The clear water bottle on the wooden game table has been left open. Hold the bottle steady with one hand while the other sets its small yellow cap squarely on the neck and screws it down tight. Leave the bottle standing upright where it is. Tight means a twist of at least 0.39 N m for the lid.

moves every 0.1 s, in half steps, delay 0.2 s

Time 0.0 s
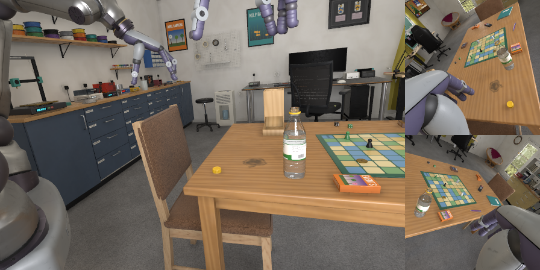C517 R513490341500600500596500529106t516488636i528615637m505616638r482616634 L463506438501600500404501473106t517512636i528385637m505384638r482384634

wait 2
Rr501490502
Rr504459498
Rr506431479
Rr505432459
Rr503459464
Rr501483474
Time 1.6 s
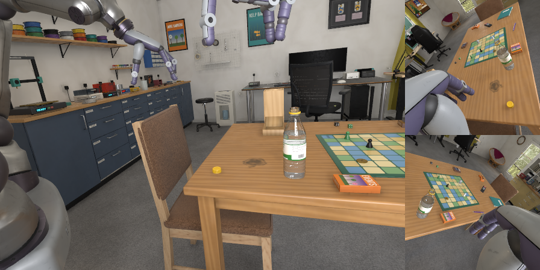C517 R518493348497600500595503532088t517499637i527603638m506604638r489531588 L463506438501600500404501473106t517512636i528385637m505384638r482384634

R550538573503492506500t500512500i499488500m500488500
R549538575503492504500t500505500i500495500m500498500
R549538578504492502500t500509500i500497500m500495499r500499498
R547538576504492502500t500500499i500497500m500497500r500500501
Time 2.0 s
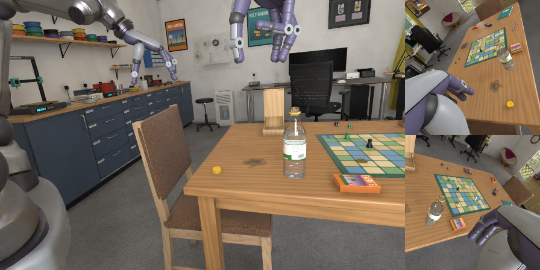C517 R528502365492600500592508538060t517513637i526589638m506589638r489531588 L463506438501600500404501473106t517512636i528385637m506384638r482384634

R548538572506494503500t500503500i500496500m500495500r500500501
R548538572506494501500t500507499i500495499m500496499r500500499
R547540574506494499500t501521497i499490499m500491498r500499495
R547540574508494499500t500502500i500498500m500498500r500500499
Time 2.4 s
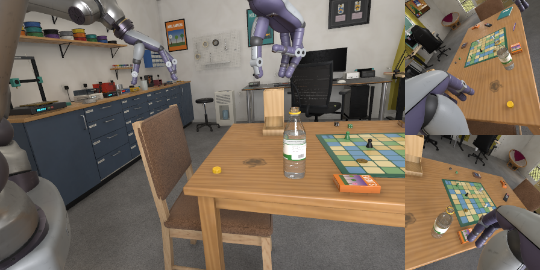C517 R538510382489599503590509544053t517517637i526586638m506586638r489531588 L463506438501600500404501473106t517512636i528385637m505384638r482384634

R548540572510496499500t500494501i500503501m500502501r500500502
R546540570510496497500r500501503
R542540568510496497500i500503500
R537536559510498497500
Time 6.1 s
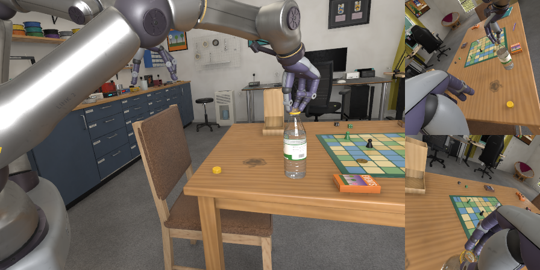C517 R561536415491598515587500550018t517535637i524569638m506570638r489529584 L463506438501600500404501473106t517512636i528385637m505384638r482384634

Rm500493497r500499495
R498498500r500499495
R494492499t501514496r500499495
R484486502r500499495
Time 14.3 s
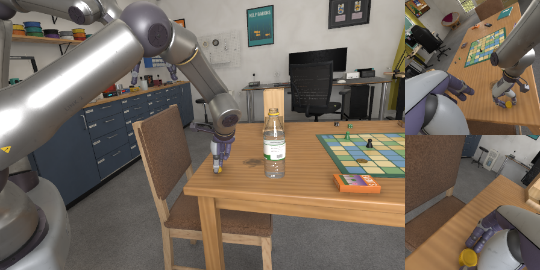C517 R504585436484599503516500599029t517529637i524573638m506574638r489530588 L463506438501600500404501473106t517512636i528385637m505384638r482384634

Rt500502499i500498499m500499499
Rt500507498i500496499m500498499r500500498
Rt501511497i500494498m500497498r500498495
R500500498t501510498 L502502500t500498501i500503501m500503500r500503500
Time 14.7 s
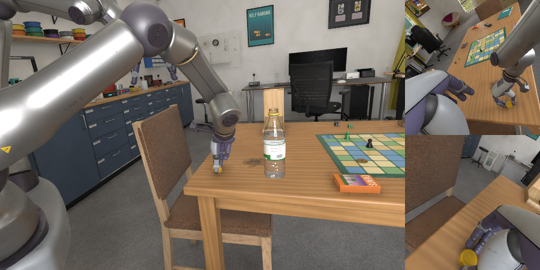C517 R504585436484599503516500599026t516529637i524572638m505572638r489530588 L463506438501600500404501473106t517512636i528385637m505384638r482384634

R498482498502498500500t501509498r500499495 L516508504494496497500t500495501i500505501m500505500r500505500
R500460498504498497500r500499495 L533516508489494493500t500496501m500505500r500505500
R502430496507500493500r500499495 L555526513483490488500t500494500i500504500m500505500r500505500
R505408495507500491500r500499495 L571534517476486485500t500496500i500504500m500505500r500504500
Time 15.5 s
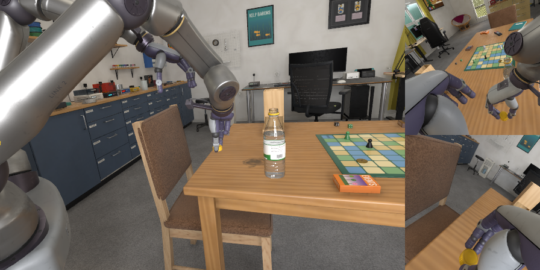C517 R506560434490599510516491598025t517530637i524571638m506572637r489527575 L483516441516596477408506460093t517502638i528393639m506392638r483392634

R540410469506508501500 L569542508472488484500t500504499i500500499m500499500
R547418465504510500500 L566540508472490484500m500499500
R555426460500512502500 L564542506470490484500m500499500
R564434457500514504500r500500499 L560542505470490484500
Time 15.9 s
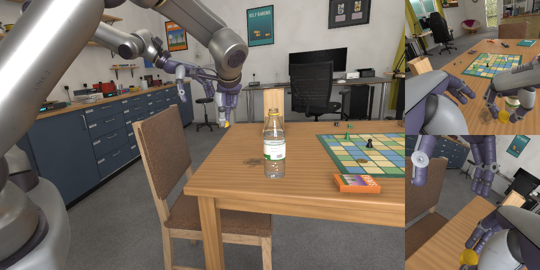C517 R514540428490598515522487597025t517530637i524571638m506572637r489528572 L499525442529587460413506451092t517502637i528394638m506393638r483393634

R572446454498516504500 L558542503470492484500
R578460453495518505500 L554540503470492484500
R584472454493522507500 L550544500470492484500
R590484455493524507500 L549544496470492484500
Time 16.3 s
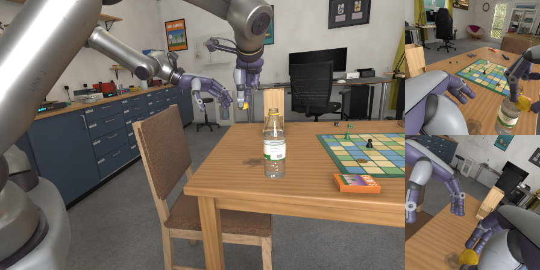C517 R530528418489598514533490594025t517530637i524571638m506572637r489528571 L512534442541571443417504444094t517503637i528394638m505393638r483393634

R591498465493524507500 L547546494470492484500
R590508473491526505500 L546546489470492482500
R572514487494522503500 L540548487472492480500
R553514496496518502500 L538550485472490480500
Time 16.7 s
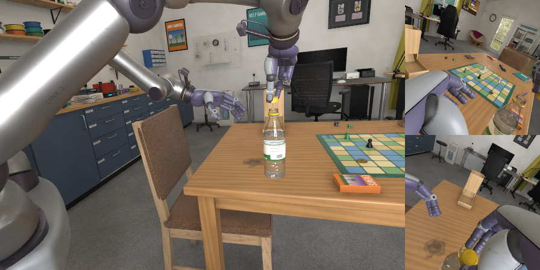C517 R549526410486598511551498586025t517530637i524571638m505572637r489528571 L523543440552551431420500439094t517503637i528394638m505393638r483393634

R534512502498514500500 L537552480472490480500
R519508506498508500500 L533552476474490479500
L530552471474488479500
L528552471476488479500
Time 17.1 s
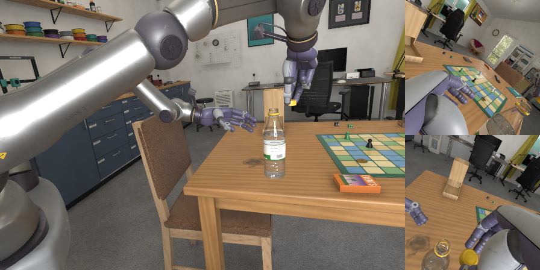C517 R558529409486598510560500580025t517530637i524571638m505572637r489528571 L531553435563527427425499434094t517503637i528394638m505393638r483393634

R500498500 L522546472480490479500m500501500
L517544474484490482500
L511530479488492486500
L506520485491494491500
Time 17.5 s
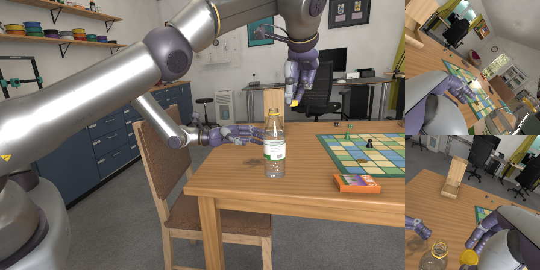C517 R558529410486598510560500580025t517530637i524571638m506572637r489528571 L536562430571506430430500429093t517503637i528394638m506393638r483393634

L503508494
L500504498500500498500
hold
hold
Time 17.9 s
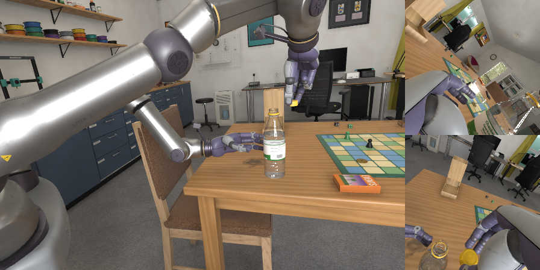C517 R558529410486598510559500580025t517530637i524571638m505572637r489528571 L537565428573500432432500427093t517503637i528394638m506393638r483393634

L512500487t500497500i500504500m500503500r500503500
L525500475t500496501i500503501m500501500r500504500
L535500462t500487501i499507501m500504500
L544500457t500496500i500504500m500504500r500504500
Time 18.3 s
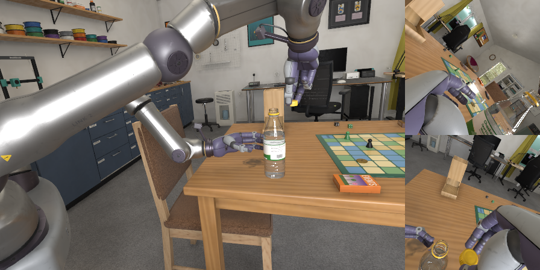C517 R558529410486598510560500580025t517530637i524571638m505572637r489528571 L540565425573500431431500427089t517501637i527397638m505395638r483395634

L548502453t500493499i499508499m500510500r501508500
L546500455t500493499i499509499m500512500r501512500
L541500459t500490500i499511500m500512500r501512500
L537500464t500489500i499512500m500512500r501512500
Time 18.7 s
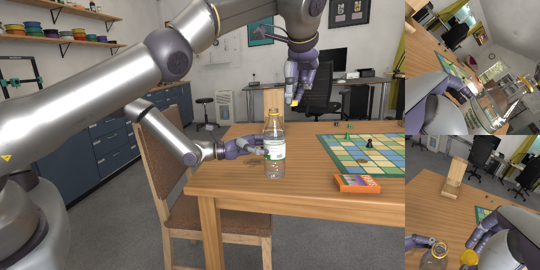C517 R558529410486598510559500580025t517530637i524571638m505572637r489528571 L549565415573500431431500427070t517492637i526405638m506404638r484404634

L527500475t500490500i500499500m500512500r501512500
L516500486t500491500m500512500r501512500
L507500495t500491500m500512500r501512500
Lt500491500m500511500r501510500
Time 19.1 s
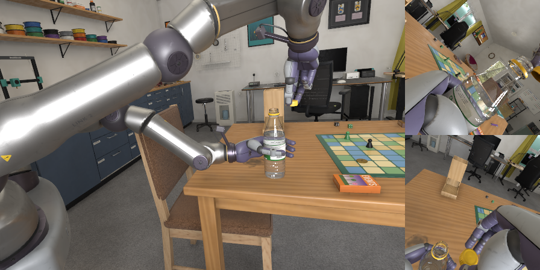C517 R558529410486598510559500580025t517530637i524571638m506572637r489528571 L555565410573500431431500427048t517479637i526409638m506420638r486419634

Lt500490500i500499500m500505500r500501500
Lt500498499i500504500r500498500
Lt501488496i499512499m500503498r500498500
Lt502477492i499519498m500508497r500502499
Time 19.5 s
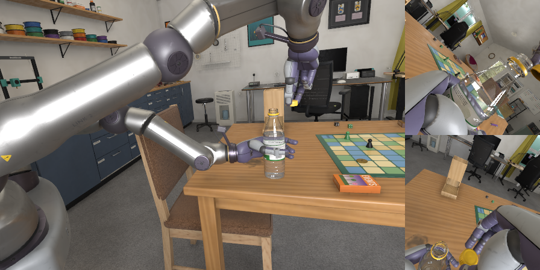C517 R558529410486598510559500580025t517530637i524571638m506572637r489528571 L556565409573500431431500427035t517470637i526408638m505429638r486424634

Lt503471489i498520497m500510496r500505499
Lt502477491i499513498r500505498
Lt502478492i499511498m500507498r500506498
L500502500t501482494r500506498
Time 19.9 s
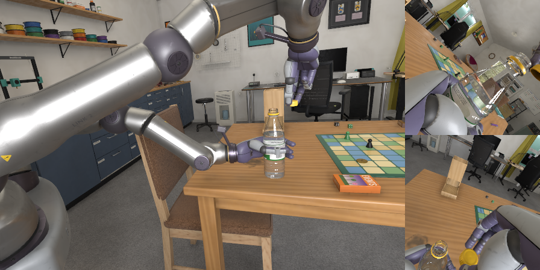C517 R558529410486598510559500580025t517530637i524571638m506572637r489528571 L556565409573500431431500427010t518457632i525425636m505436635r486427633

Lt501484495
Lt501484494
hold
hold
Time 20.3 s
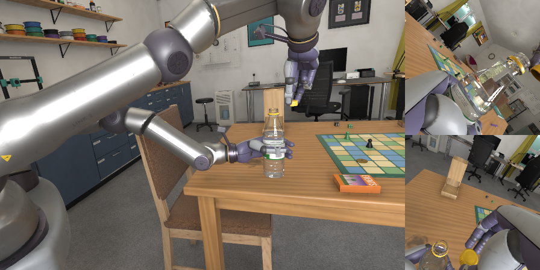C517 R558529410486598510559500580025t517530637i524571638m506572637r489528571 L556565409573500432432500427008t518456632i525426636m505438635r486430632

L500504500
hold
hold
R493500509
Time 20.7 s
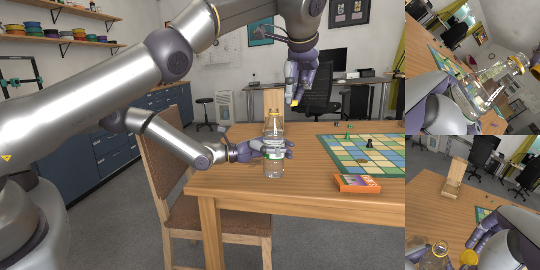C517 R558529410486598510559500580025t517530637i524571638m505572637r489528571 L556565409573500432432501427007t518456632i525426636m506438635r486430632

R484502518
R475502525
R468504528 Lt500484494i500506499m500505498
R468506530
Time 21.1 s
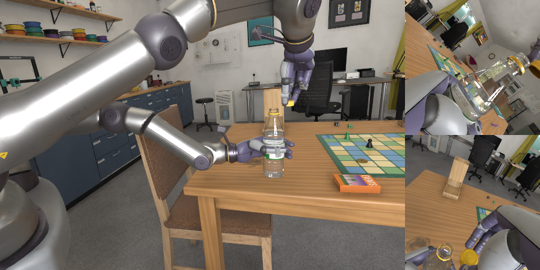C517 R555530413485598510559501580025t517530637i524571638m505572637r489528571 L556565409573500432432501427007t518456632i525426636m506438635r486430632

R475506523
R482506518
R489506511
R495508505
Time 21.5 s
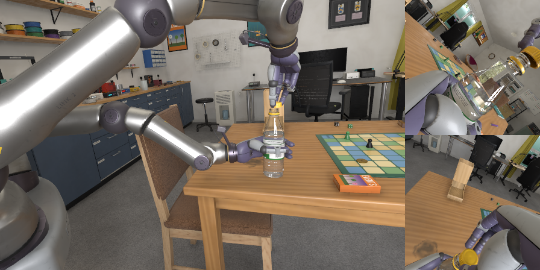C517 R549531418486598510559500580025t517530637i524571638m505572637r489528571 L556565410573500432432501427007t517456632i525426636m506439635r486430632

R500510502
R500512500
R502512498
R502512500
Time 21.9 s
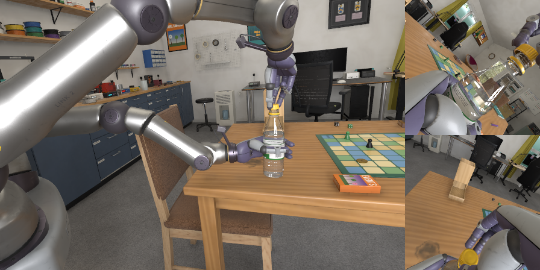C517 R548533419486598510559500580025t517530637i524572638m506572637r489528571 L556565410573500432432501427007t517456632i525426636m505439635r486430632

R500510500 Lt501485495i500506499m500505497r500502500
L500504498
hold
hold
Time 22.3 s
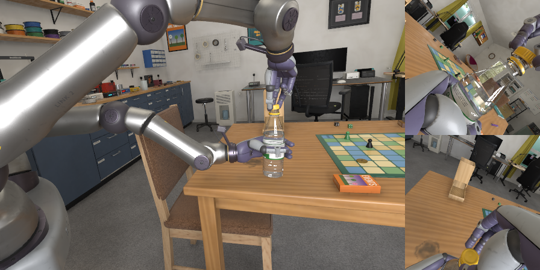C517 R548533419486599510560500580025t517530637i524572638m506571637r489528571 L556565410573500432432501427007t517456633i525426636m506439634r487430632

R500504496507500505500 Li500506499r500503499
R501502494513500510500
R503502492519500512500t499508498
R503502494521500513500
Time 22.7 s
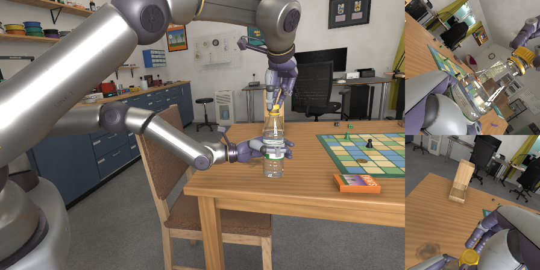C517 R548533419483597515560498580025t517530637i524572638m506571637r489528571 L556565409573500432432501427007t517457633i525426636m505439634r487431632

R501502494515500510500
R500500498
hold
hold
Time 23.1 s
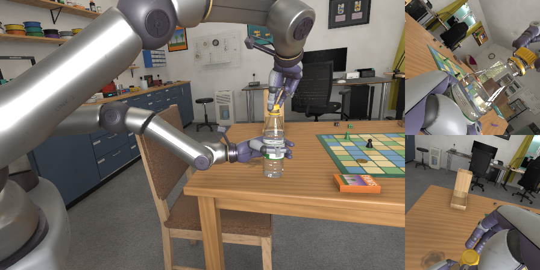C517 R548533418477594525560494580025t516530637i524572638m505572637r489528571 L556565409573500432432501427007t517457633i525426636m505439634r487431632

R500506500503500504500t500506499i500496499m500498499
R500508500505500509500r500501501
R502510498503500506500i500495499
R500510500t501508499m500497500
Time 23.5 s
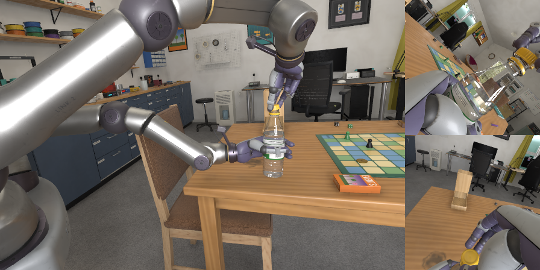C517 R548533418474593526560494580026t516530637i524572638m505572637r489528571 L556565409573500432432501427007t517457633i525426636m506439634r487431632

R502510498
Rr500500499
Rt500508498i500494499m500496499
R500508500
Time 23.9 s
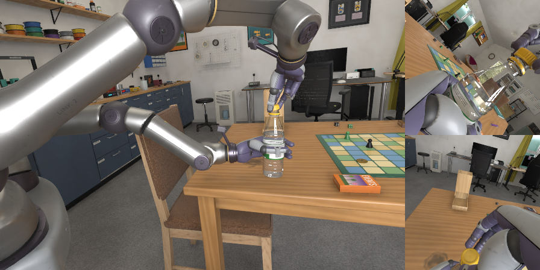C517 R548534418473592527560494580025t517530637i524572638m505572637r489528572 L556565409573500432432501427007t517457633i525426636m505439634r487431632

R500506500500500502500 Lt500485495i501506499
R500502500502502504500 Li501506499
R502500498503504506500 Li501505500
R504500497507506509500 Li501505500
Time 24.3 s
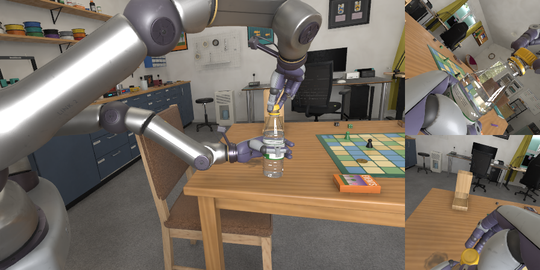C517 R548534418472592528561494579025t517530637i524572638m505572637r489528571 L556565410573500432432501427008t517457633i525426636m505439634r487431632

R505500495509508511500 Li501505499
R505500495508512513500t500507499i500495499m500497500 Li501506499
R504502497508514513500t500506499i500496499m500498499 Li501506499
R502504496509514511500r500500501 Li501506499
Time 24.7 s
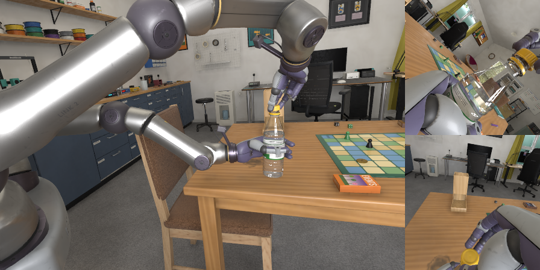C517 R549533418467588535566495575025t516530637i524572638m506572638r489528571 L556565409573500432432501427008t517457633i525426636m505439634r487431632

R500504496507512509500r500500502 Li501506499
R500500498505508505500r500500503 Li501506499
R502500500 Li501505499
Li501505499
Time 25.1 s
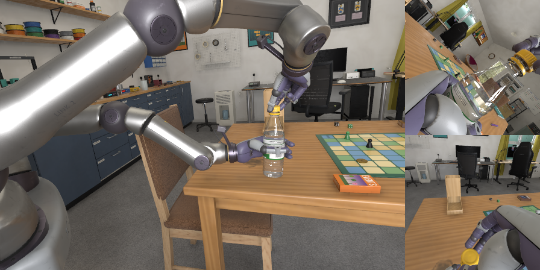C517 R549534417464583542573496569026t516530637i524572638m506572638r489528573 L556565409573500432432501427008t517457633i525426636m506439634r487431632

Li501505499
R500500500498502500500 Li501505500
R498500502496506498500 L500504500498500500500i501505500
R496500503493512495500 L498504500i501506499r499502500
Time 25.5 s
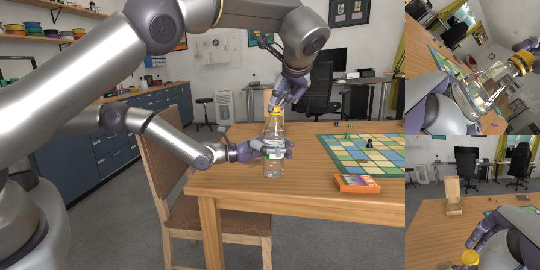C517 R549534417465583542573496568026t516530637i524572638m506572638r489528574 L556565409573500432432501427008t517457633i525426636m505439634r487431632

R493500505487520494500 L498504502496500498500i501507499r499502500
R493502507483526492500 L498504502i501506499r499502500
R493502507481528492500t502507499i500495499m500497499 L498504502496500498500t501485495i501506499r500503499
R491502507481530492500t502506499i500496499 L498504502494500497500i501506499r500503499
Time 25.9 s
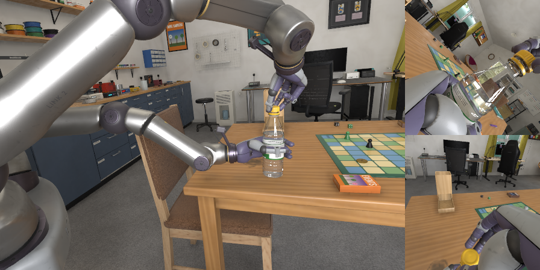C517 R548534418474588539582498558026t515530637i524572638m506572637r489528574 L555565410573499431431500427008t517457633i525426636m506439634r487431632

R491504507481532492500t502507498 L498504504i501506499r500503499
R493504507483532492500t502508498i500495499r500500499 L498504504496500498500i501505499r499502500
R495504507487526494500m500496499r500500498 Li501505499r499502500
R495504505490520497500r500500497 Li501505499r499503500
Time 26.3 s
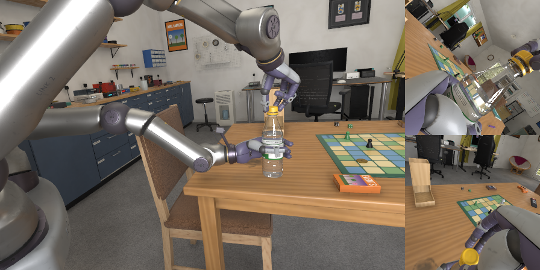C517 R547535419488594531593500537025t516530637i524572638m505572637r489528574 L555564410573496431431500427008t517457633i525426636m506440634r487431632

R498504504494512499500 Li501505499r499503499
L500504500498500500500i501505499r499502499
Li501505499r499502499
Li501505499r499503499
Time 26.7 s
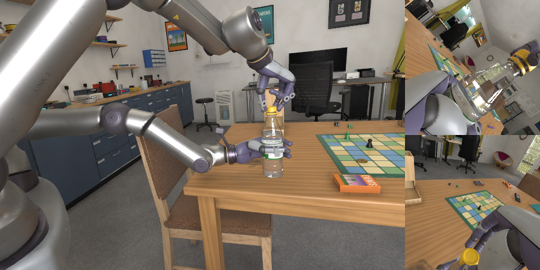C517 R547535420492596528596500529025t516530637i524572638m506572638r489528571 L555564410573495432431500427008t517457633i525427635m506440634r487431632

R500504498500502500500t502510498i500493498m500495498 Li501505500r499503499
R500504498500506502500t502516496i499491497m500492497 Li501504500r499503499
R500504498500512502500t503519495i499489497m500491497 Li501505499r499503500
R500504498500522500500 Li501506499r499502500
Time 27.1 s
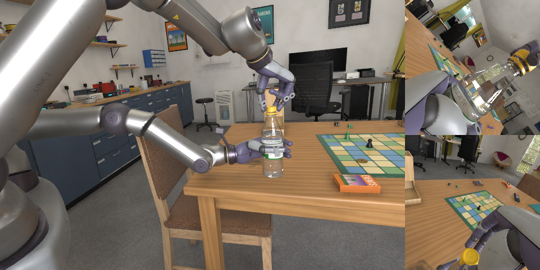C517 R547535420492596528596500527025t516530637i524571638m505572637r489528571 L555564410573495432431500427008t517457633i525426636m505440634r487431632

R500502498500530500500 Li501505499r499502500
R498504500500544502500r500500499 Li501505499r499502499
R498504500500558500500 Li501505499r499502499
R498502502500564500500 Li502505499r499502499
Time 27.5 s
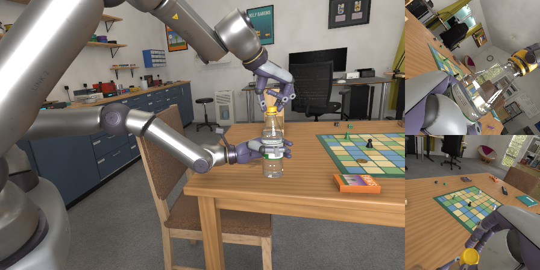C517 R547535420498596529600500504024t517531637i524571638m505571638r489528571 L555564410573495432431500427008t517458633i525427636m506440634r487431632

R498502502500564500500 Li502504500r499503499
R498502502500562500500 Li502504500r499503499
R496504502500564500500 Li502505499r499503500
R496504502498564502500 Li502506499r499502500
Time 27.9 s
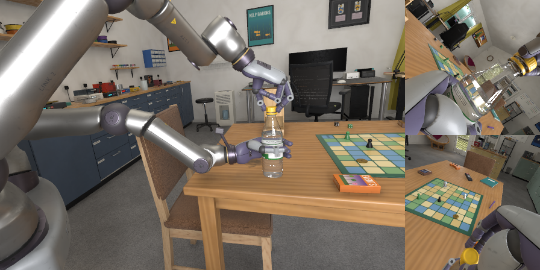C517 R547535420513595527591500458024t517531637i524571638m505571638r489528571 L555564410573495432432500427008t517457633i525426636m506440634r487431632

R498502502498564502500 Li502506499r499502500
R498504502500564502500 Li502505499r499502499
R498504502500560502500 Li502505499r499502499
R498504502500550502500 Li502505499r499502499
